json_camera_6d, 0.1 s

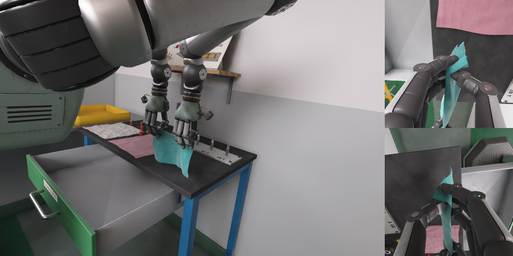R -23 53 679, -13 96 23, -65 9 -75, 0, tips 0 -8 146, 23 -5 144, 0 8 149, -23 -3 145. L -146 16 789, -13 96 24, 66 -9 74, 0, tips 0 10 141, 23 6 143, 0 -7 145, -23 0 144. Base. Camera 1153, 11 -96 -25
{"right": {"position": [-0.023, 0.053, 0.679], "rotation": [0.745, 0.251, -0.618, -0.654, 0.093, -0.751], "gripper": 0.000, "thumb": [0.000, -0.008, 0.146], "index": [0.023, -0.005, 0.144], "middle": [0.000, 0.008, 0.149], "ring": [-0.023, -0.003, 0.145]}, "left": {"position": [-0.146, 0.016, 0.789], "rotation": [-0.737, -0.258, 0.624, 0.663, -0.095, 0.743], "gripper": 0.000, "thumb": [0.000, 0.010, 0.141], "index": [0.023, 0.006, 0.143], "middle": [0.000, -0.007, 0.145], "ring": [-0.023, 0.000, 0.144]}, "base": [0.000, 0.000, 0.000]}

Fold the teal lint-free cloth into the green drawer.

{"right": {"position": [-0.044, 0.057, 0.666], "rotation": [0.750, 0.250, -0.613, -0.648, 0.086, -0.757], "gripper": 0.000, "thumb": [0.000, 0.007, 0.139], "index": [0.023, -0.006, 0.144], "middle": [0.000, -0.005, 0.144], "ring": [-0.023, -0.007, 0.144]}, "left": {"position": [-0.169, 0.020, 0.775], "rotation": [-0.739, -0.265, 0.619, 0.658, -0.087, 0.748], "gripper": 0.000, "thumb": [0.000, 0.007, 0.140], "index": [0.023, 0.007, 0.143], "middle": [0.000, -0.003, 0.144], "ring": [-0.023, 0.001, 0.143]}, "base": [0.000, 0.000, 0.000]}
